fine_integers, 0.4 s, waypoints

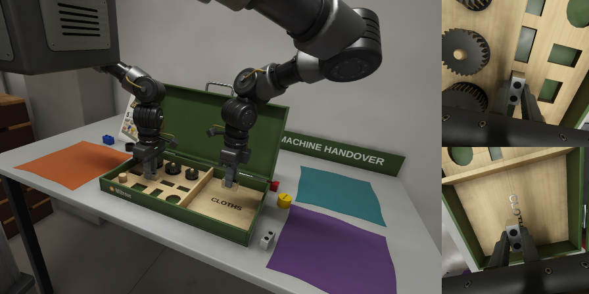R 334 -376 101, 0 0 -100, 99 -17 0, 19. L 375 -93 37, 0 0 -100, -99 17 0, 19. Base. Camera -266 -445 491, 89 16 -42, 22 -97 10
33384,-37597,10113,23982,20223,-22,1928,37492,-9331,3707,20292,-23976,73,1927,0,0,0

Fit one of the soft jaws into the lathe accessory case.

33376,-37589,10142,23981,20222,-21,1331,37491,-9318,3371,20293,-23974,62,3627,-1,-2,0
